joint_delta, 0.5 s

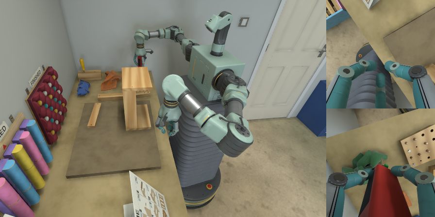R joints 81 98 -84 100 -124 107 112, 295 -607 186, -2 -1 -100, 81 58 -2, 38, tips 0 -23 145, 26 14 146, -24 13 146. L joints 95 59 -75 125 -124 131 11, 382 274 295, 0 0 -100, 98 -18 0, 18, tips 0 17 146, 15 -9 147, -15 -8 147. Torso joints 426. Base. Camera 627 822 900, -28 -73 -63, -95 32 6

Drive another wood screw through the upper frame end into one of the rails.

R492502485497512470510485t501531481i452478460m545479463 L500501500500500500500499t500500500i500500500m500500500 B500500500
